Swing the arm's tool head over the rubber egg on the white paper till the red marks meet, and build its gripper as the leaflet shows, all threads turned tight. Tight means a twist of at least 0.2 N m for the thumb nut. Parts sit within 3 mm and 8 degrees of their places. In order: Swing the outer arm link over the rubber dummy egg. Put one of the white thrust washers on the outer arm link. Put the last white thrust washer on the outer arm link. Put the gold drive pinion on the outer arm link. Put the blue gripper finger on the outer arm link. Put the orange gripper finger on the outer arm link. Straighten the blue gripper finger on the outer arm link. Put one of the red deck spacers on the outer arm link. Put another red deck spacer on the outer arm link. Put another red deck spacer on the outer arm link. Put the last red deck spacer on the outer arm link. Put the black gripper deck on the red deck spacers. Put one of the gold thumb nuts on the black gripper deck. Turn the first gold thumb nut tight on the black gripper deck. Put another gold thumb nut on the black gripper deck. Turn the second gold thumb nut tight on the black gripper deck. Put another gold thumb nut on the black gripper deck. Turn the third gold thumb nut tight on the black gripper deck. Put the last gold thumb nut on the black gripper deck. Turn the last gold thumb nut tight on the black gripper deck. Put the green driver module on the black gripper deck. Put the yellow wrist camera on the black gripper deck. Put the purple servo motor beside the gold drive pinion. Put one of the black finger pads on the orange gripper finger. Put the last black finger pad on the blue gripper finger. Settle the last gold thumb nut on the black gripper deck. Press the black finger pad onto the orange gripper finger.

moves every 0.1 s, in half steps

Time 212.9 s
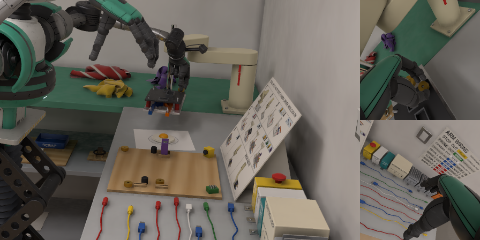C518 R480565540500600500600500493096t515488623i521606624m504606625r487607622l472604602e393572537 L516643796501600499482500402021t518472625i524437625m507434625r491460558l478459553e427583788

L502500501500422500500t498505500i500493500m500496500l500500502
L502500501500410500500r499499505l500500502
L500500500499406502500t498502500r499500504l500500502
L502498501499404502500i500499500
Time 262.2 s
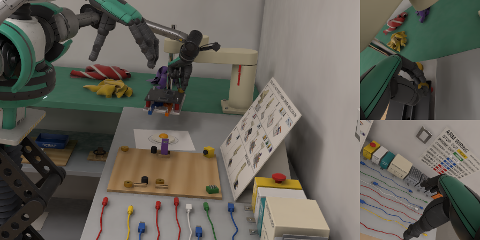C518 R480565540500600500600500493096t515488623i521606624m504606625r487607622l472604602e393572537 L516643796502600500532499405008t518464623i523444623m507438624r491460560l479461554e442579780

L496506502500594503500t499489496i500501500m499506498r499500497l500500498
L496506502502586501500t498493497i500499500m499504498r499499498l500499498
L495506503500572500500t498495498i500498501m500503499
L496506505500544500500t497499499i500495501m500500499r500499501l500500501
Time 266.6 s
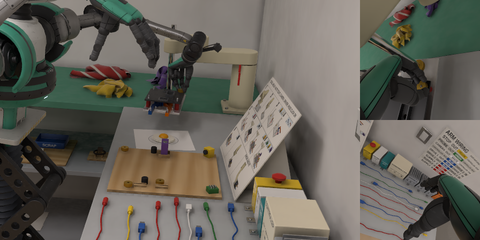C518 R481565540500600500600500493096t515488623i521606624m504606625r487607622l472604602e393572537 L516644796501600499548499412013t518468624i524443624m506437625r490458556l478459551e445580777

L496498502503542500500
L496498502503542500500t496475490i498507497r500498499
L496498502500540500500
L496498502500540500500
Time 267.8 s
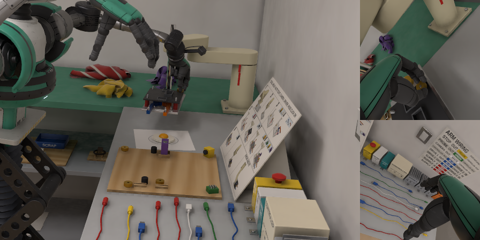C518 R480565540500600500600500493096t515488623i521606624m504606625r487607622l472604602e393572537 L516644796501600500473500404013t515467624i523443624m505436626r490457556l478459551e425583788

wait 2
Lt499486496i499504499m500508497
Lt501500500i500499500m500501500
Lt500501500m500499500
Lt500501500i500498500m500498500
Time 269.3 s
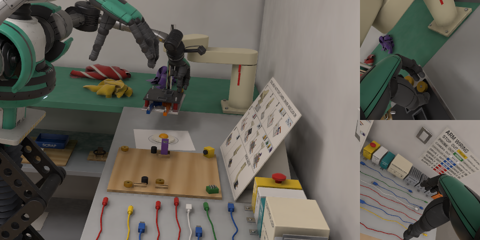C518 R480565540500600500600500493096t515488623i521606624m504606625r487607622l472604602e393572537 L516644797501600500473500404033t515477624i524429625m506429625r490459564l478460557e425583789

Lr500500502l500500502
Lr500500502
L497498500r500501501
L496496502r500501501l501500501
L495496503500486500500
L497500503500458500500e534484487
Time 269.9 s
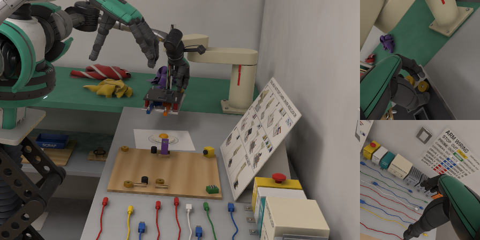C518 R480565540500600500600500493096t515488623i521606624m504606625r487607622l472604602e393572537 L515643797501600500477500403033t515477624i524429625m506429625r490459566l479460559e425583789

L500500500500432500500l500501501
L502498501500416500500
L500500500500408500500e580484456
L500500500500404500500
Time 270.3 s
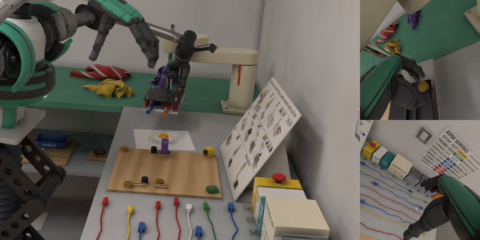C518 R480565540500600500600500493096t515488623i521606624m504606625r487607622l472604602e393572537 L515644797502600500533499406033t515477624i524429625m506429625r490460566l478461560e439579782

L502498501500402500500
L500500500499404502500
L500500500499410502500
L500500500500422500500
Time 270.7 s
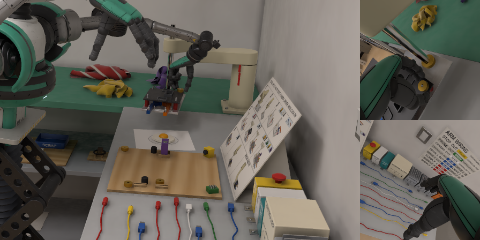C518 R480565540500600500600500493096t515488623i521606624m504606625r487607622l472604602e393572537 L515644797501600500586499449033t515477624i524429625m506429625r490460566l478461560e454582769

L500498500500444500500
L499498502500474500500
hold
L499498502500500500500
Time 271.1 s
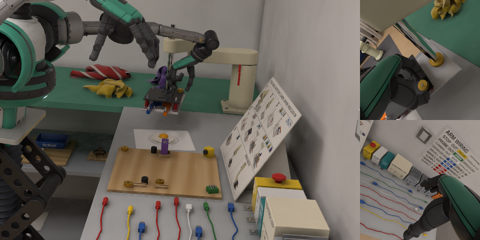C518 R480565540500600500600500493096t515488623i521606624m504606625r487607622l472604602e393572537 L515644797501600500596499472033t515477624i524429625m506429625r490460566l478461560e460586763

hold
hold
L500502503
Lt500497500i500502500m500502500
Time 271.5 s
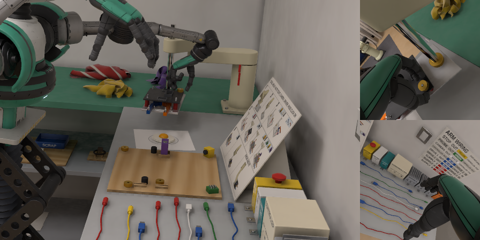C518 R480565540500600500600500493096t515488623i521606624m504606625r487607622l472604602e393572537 L515644797501600500596499472033t515477624i524429625m506429625r490460566l478461560e460586762

Lt500492500i500508500m500508500
Lt500488500i500511500m500511500
Lt500494500i500506500m500505500
Lt501492498i499502499m500503499r500500499l501500499
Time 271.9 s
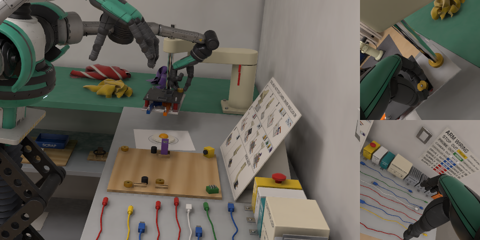C518 R480565540500600500600500493096t515488623i521606624m504606625r487607622l472604602e393572537 L515644797501600500596499472018t515470625i524438626m506436626r490460566l478461560e460586762

Lt502481493i499506497m499508496r500500497l501500497
Lt502475490i498509496m499511494
L499500502t501482493i499507497m499509495r500500497l501500497
L499500502500502500500t501481494i499509498m500511496r500500497l501499497
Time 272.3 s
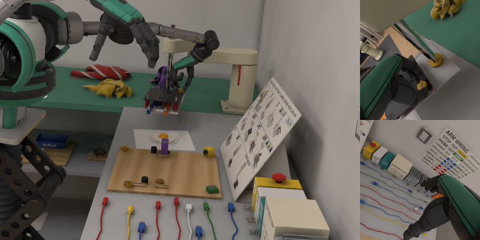C518 R480565540500600500600500493096t515488623i521606624m504606625r487607622l472604602e393572537 L515644797501600500596499472015t516467623i523438624m506436625r490460563l479461557e460586762

L497500500500512500500t501479492i499510497m500512495
L497500500500524500500t501476491i499511497m500514495r500500497l500500498
L497500500500534500500t501473489i498512496m500515494r500500497l500500498
L499502502500538500500t500475489i498510496m500514494l500500498
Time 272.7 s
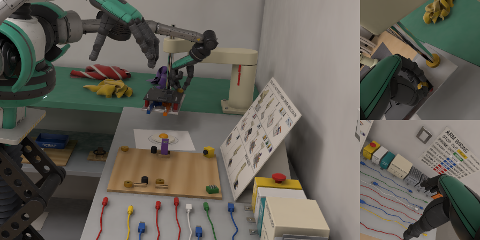C518 R480565540500600500600500493096t515488623i521606624m504606625r487607622l472604602e393572537 L515643797502600500591498458008t517463623i523443624m506437625r490460560l479461554e456583767

L499506502500540500500t501479491i498507497m500513494r500499498l500499498
L499506502502542501500t501478490i498508497m499513494
L497506500500542503500t502477490m499514494l500499499
L497506500499542502500t502476489i498509497r499499499l500499499
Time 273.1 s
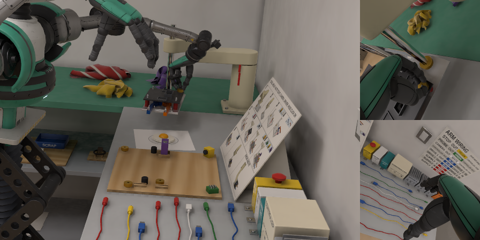C518 R480565540500600500600500493096t515488623i521606624m504606625r487607622l472604602e393572537 L515643797501600500574499433008t517463623i523443623m506438625r490459558l479460552e450581773

L497506500499542502500
L497506500500540500500
L496506502500540500500t501476490r500499499l500499499
L496506502500542500500
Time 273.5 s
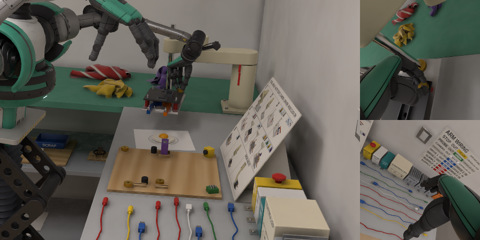C518 R480565540500600500600500493096t515488623i521606624m504606625r487607622l472604602e393572537 L515643797502600500552499414008t517464623i523443624m506438625r490458557l478459551e444580778

L496506502500542503500t501477490i499508497m500512494r500499499e469494521
L497506503500540503500t501479491i499507497r500499499
L497506503500540503500t500480491
L497506503500542500500t500481492i499506498m500511495
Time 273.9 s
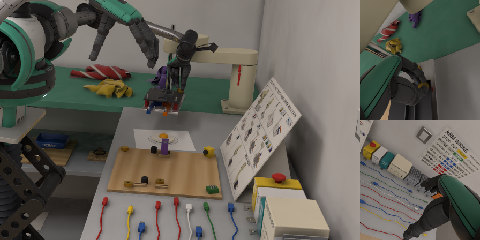C518 R480565540500600500600500493096t515488623i521606624m504606625r487607622l472604602e393571537 L515643797501600500524499403008t518463623i523443624m506438625r490457556l478458551e437579783

L497506503500542500500
L497506503502542501500
L497506503502542501500
L497506503500540500500t500482493i498505498
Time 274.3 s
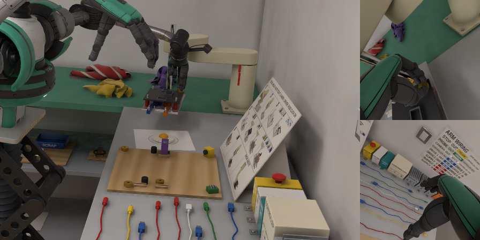C518 R480565540500600500600500493096t515488623i521606624m504606625r487607622l472604602e393571537 L515643797501600500493500400008t518463623i524443624m506438625r490457556l478458551e430581787

L496506505500536500500m499510495e466520515
L498506506502530501500
L498506506502518501500
L499506504
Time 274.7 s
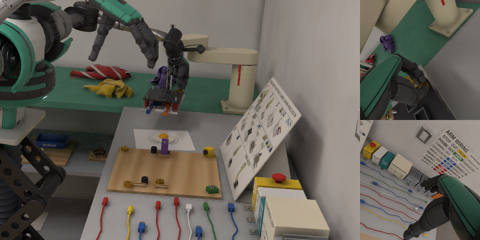C518 R480565540500600500600500493096t515488623i521606624m504606625r487607622l472604602e393572537 L515643797502600500473500404008t518463623i523443624m506438625r490457556l478458551e424584789

Lt500480492i499507498m500511495
hold
L502500501500500500500
hold
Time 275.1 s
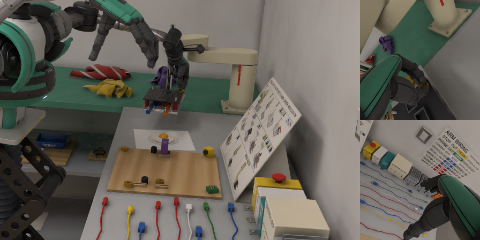C518 R480565540500600500600500493096t515488623i521606624m504606625r487607622l472604602e393572537 L515643797502600500472500404008t518463623i523443624m506438625r490457556l478458551e424584789

hold
hold
L500500500
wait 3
Li499507497
Lt499483493i499505497m500509495r500500501l500501501
Lt498496498i500497500m500502498r500503503
Lt497510501i501489501m501494500r500503506l501503505
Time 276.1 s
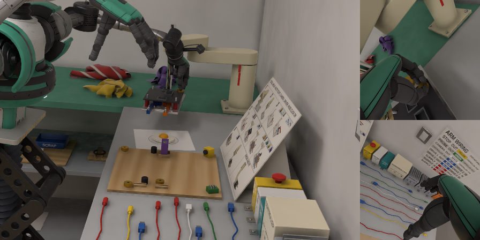C518 R480565540500600500600500493096t515488623i521606624m504606625r487607622l472604602e393572537 L515643797502600500472500404008t518463623i523442624m506438625r490458557l478459551e424584789

Lt497514501i501487501m501492500r500501506l501502508
Lt497516502i501488502m501491501r500500504
Lt498511501i500495501m500495501r500500502
Lt500503500m500499500r500500502
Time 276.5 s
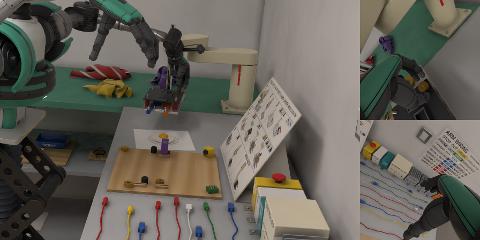C518 R480565540500600500600500493096t515488623i521606624m504606625r487607622l472604602e393572537 L515643797502600500472500404034t515478625i524429626m507429626r490459563l479461559e424584789

Lt500499500r500500502
Lr500500502
Lr500500502
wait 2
L497506503
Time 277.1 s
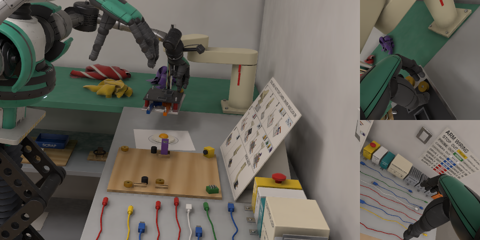C518 R480565540500600500600500493096t515488623i521606624m504606625r487607622l472604602e393572537 L515643797502600500472500404033t515477625i523429626m506429625r490460566l479461559e424584789

L496510507499496502500
L498508506499472502500
L499504502500444500500
L500502500500422500500
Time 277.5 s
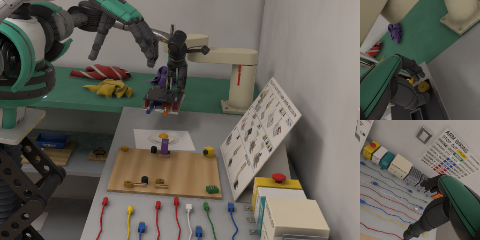C518 R480564540500600500600500493096t515488623i521606624m504606625r487607622l472604602e393572537 L515645798502600500499500400033t515477625i523429626m506429625r490460566l479461559e428583787

L503500500499410502500
L501498498499404502500
L500498500502402501500
L499500502502402501500
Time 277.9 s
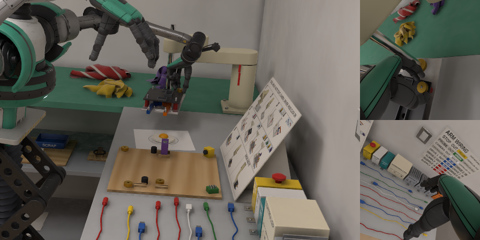C518 R480565540500600500600500493096t515488623i521606624m504606625r487607622l472604602e393572537 L515645798501600500564499423033t515477625i523429626m506429625r490460566l479461559e445582778

L500500500499406502500
L500500500499416502500
L500498500500430500500
L500498500500458500500
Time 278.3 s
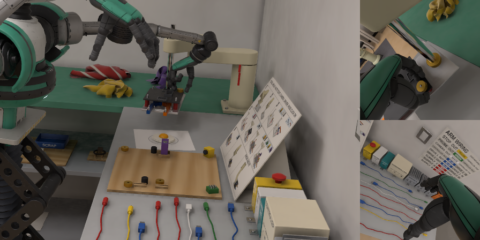C518 R480565540500600500600500493096t515488623i521606624m504606625r487607622l472604602e393572537 L515645797501600500596499471033t515477625i523429626m506429625r490460566l479461559e459586765

hold
hold
hold
hold
L500496500
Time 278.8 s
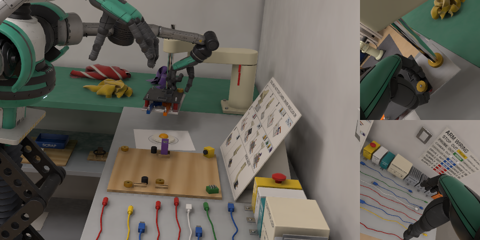C518 R480565540500600500600500493096t515488623i521606624m504606625r487607622l472604602e393572537 L515645798501600499596499473033t515477625i523429626m506429625r490460566l479461559e460587762

L500494500t500497500i500504500m500503500
Lt500491500i500510500m500508500
L500498500t500488500i500513500m500512500
Lt500495499i500503499m500502499
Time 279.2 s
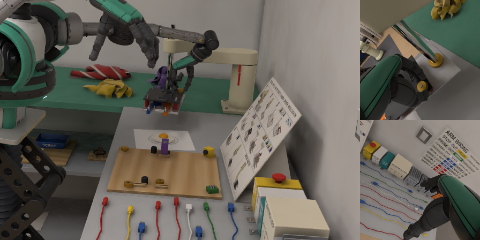C518 R480565540500600500600500493096t515488623i521606624m504606625r487607622l472604602e393572537 L515644798501600500596499473020t515471625i524437626m507435626r490460566l479461559e460587762

Lt501486495i499505497m499505497r500500498l500500498
Lt503475490i498509495m499511494r500500497
L499498502500502500500t503474490i498511496m499513495l501500497
L497498500500512500500t502474490m500513495r500500497
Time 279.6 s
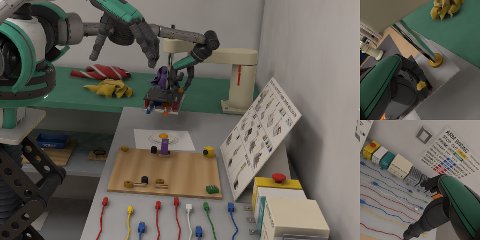C518 R481565540500600500600500493096t515488623i521606624m504606625r487607622l472604602e393572537 L515644798501600500596499472013t517466623i523441624m506436625r490460563l479461557e460587762

L498500499500524500500t500476490i499509497m500515494r500500497l501499498
L497504500500534500500t500479490i499507497m500512494l501499498
L497504500500538500500t499478490r500500497l500500498e470480535
L497504500500540500500t499478490l500500498
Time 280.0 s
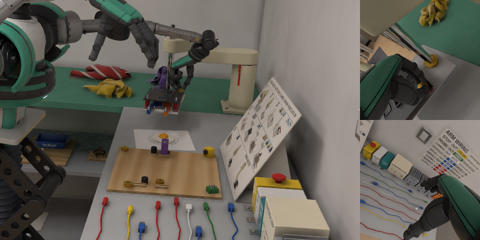C518 R480565540500600500600500493096t515488623i521606624m504606625r487607622l472604602e393572537 L515643797502600500588499452007t520463622i523444623m506438624r490460560l479460555e455584769

L497504500500542500500
L497504500499542502500m500511495r500499497l500499498
L497504500499542502500
L497504500502542501500
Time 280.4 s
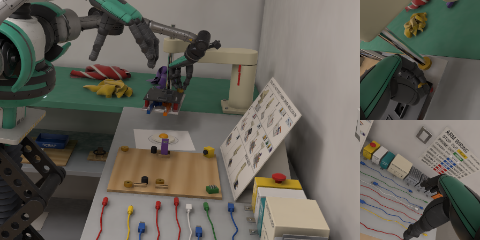C518 R480565540500600500600500493096t515488623i521606624m504606625r487607622l472604602e393572537 L515643797501600500570499428007t522463622i523444623m506439623r490459557l479459552e449581775

L497504500500542500500m500510496r499499499l500499499
L497504500500542500500
L496504502500542500500
L496504502499542502500r500498499
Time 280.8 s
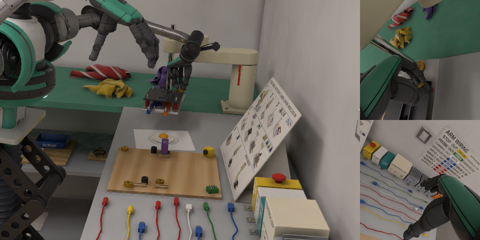C518 R480565540500600500600500493096t515488623i521606624m504606625r487607622l472604602e393572537 L515643797502600500545499411006t523462622i522444623m506439623r490458556l478458551e442580780

L497504500499540502500
L497504500500530500500
L497504500500520500500
L496504502500516500500
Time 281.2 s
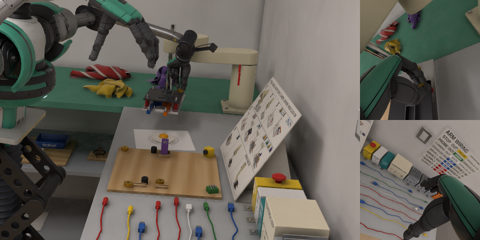C518 R480565540500600500600500493096t515488623i521606624m504606625r487607622l472604602e393572537 L515643797502600500524499403005t525462622i522444622m506440623r490457556l478458551e437581783

L497504500500514500500
L497504500499514502500
L497504500500516503500
L496504502502526501500
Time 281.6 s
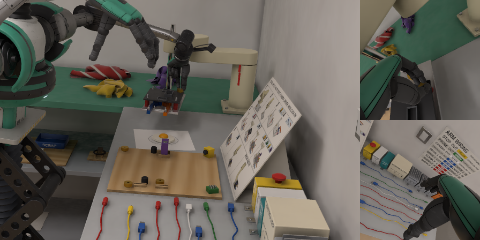C518 R480565540500600500600500493096t515488623i521606624m504606625r487607622l472604602e393572537 L515643797501600500514500401005t525462622i522444622m506440623r490457556l478458551e435581784

L496504502500536500500
L496504502499540502500
L496504502499540502500
L497504500500538500500
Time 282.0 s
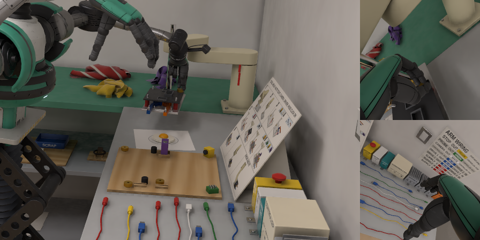C518 R480565540500600500600500493096t515488623i521606624m504606625r487607622l472604602e393572537 L515643797501600500488500401003t527461622i522445622m506441623r490457556l478458551e428583788

L497504500500532500500
L497504500500520500500
hold
hold
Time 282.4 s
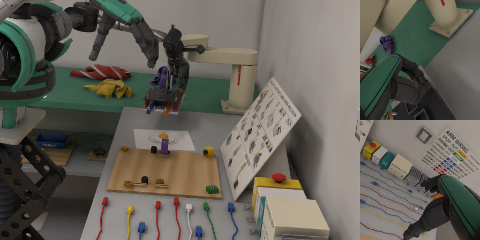C518 R480565540500600500600500493096t515488623i521606624m504606625r487607622l472604602e393572537 L515643798502600500473501404001t528459621i522445622m506441623r490457556l478458551e424584789

L500500500500500500500
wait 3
Lt493485494
Lt492490496i500502500m500504498r500501501l500500501
Lt489505501i501493502m500497500r500502505
Lt488518504i501486503m501490502r500501506l501503505
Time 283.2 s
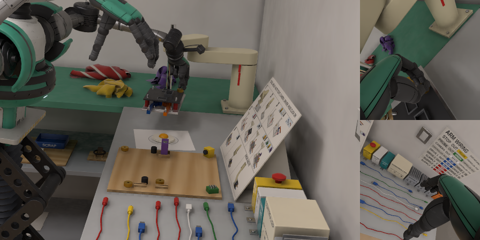C518 R480565540500600500600500493096t515488623i521606624m504606625r487607622l472604602e393572537 L516643797502600500473501404000t527457620i522445623m505440623r490458557l478458552e424584789

Lt490521504i501484503m501489502r500502508l501502505
Lt488523504i501490502m501490503
Lt490516501m500496501l500500502
Lt496505500r500500502l500500502
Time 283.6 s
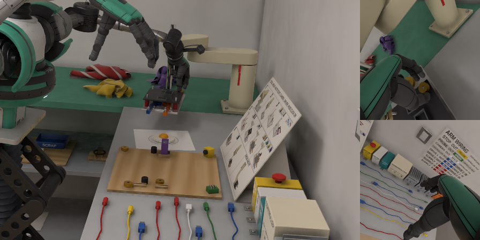C518 R480565540500600500600500494096t515488623i521606624m504606625r487607622l472604602e393572537 L515643798502600500473501404036t514480625i524429626m507429626r490460565l479460557e424584789

Lt500498500
Lt502495500l500500502
Lt502496500
hold
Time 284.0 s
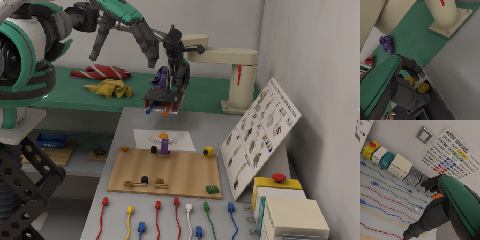C518 R480565540500600500600500493096t515488623i521606624m504606625r487607622l472604602e393572537 L515643798502600500473501404033t515477624i524429626m506429625r490460566l478461559e424584789

hold
L496502499
L494506498499496502500
L494506498499472502500
L498502499499444502500
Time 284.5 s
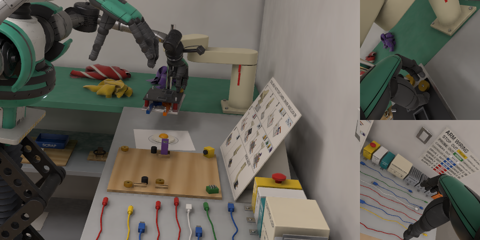C518 R480565540500600500600500493096t515488623i521606624m504606625r487607622l472604602e393572537 L514644797501600500481500402033t515477624i524429626m506429625r490460566l478461559e425584788

L500498500500422500500
L502498501500410500500
L502500501499404502500
L500500500499404502500
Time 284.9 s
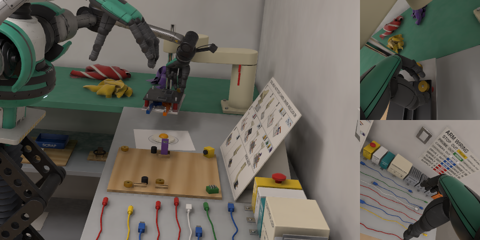C518 R480565540500600500600500493096t515488623i521606624m504606625r487607622l472604602e393572537 L514644797502600499542499409033t515477624i524429626m506429625r490460566l478461559e440582781

L500498500500404500500
L500498500500406500500
L500500500499416502500
L500500500499430502500
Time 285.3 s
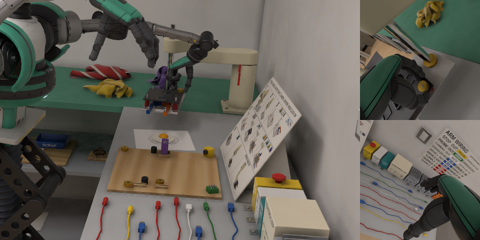C518 R480565540500600500600500493096t515488623i521606624m504606625r487607622l472604602e393572537 L514644797501600499589499455033t515477624i524429626m506429625r490460566l478461559e455585769

L500500500500458500500
hold
hold
hold
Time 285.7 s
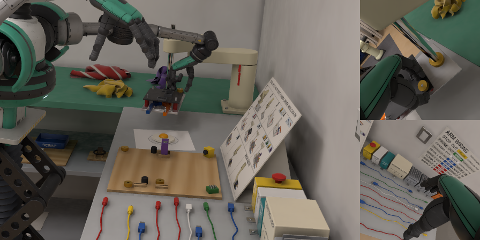C518 R480565540500600500600500493096t515488623i521606624m504606625r487607622l472604602e393572537 L515644797501600499596499473033t515477624i524429626m506429625r490460566l478461559e459587764

L499498502
hold
L503496503
L505496504
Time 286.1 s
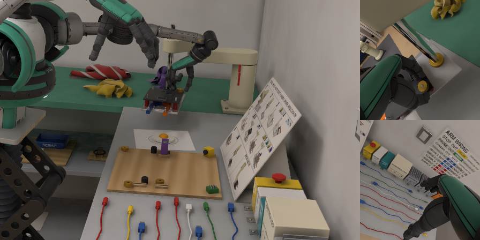C518 R480565540500600500600500493096t515488623i521606624m504606625r487607622l472604602e393572537 L515644797501600500596499473033t515477624i524429626m506429625r490460566l478461559e459587764

Lt500495500i500507500m500506500
Lt500489500i500513500m500511500
Lt500488500i500510500m500512500
Lt500496500i500507499m500503500
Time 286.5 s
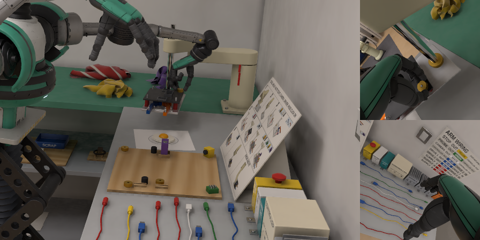C518 R480565540500600500600500493096t515488623i521606624m504606625r487607622l472604602e393572537 L515644797501600500596499472018t515471625i524439626m506436626r490460566l478461559e460587763

Lt501495498i499504498m500504498
Lt502483494i498508497m500509495r500500497l501500498
Lt503476491i498510496m499513494
Lt502479493i498508497m499511495r500500497l501499497
